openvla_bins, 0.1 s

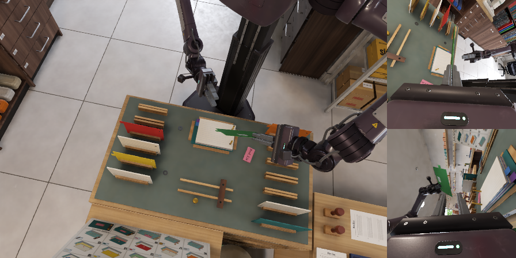R 78 -109 993, 32 77 -55, -15 61 78, 26. L 197 25 822, -68 -21 71, 12 -98 -17, 1. Base. Camera 988, 6 -40 -91

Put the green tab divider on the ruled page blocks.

126 126 125 121 124 123 60 119 120 134 142 125 127 0 128 128 128
